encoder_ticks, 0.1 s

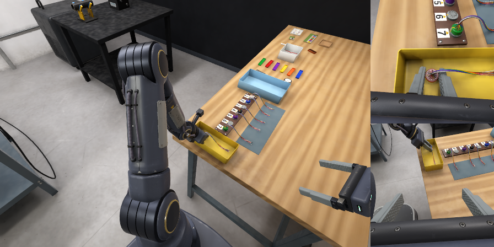R joints 3 19 8 109 37 50 74, 434 -50 233, 8 77 -63, 100 -7 3, 110. L joints 27 33 -9 122 143 24 -2, 469 363 20, 67 -3 -75, -4 -100 0, 24. Torso joints 496. Camera 28 55 707, 47 46 -75, 70 -72 0
2080,2266,2141,3289,2463,2620,2887,110,2354,2423,1946,3440,3673,2321,2023,24,496

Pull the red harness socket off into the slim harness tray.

2080,2266,2141,3289,2463,2620,2888,110,2354,2424,1946,3440,3674,2321,2022,37,496
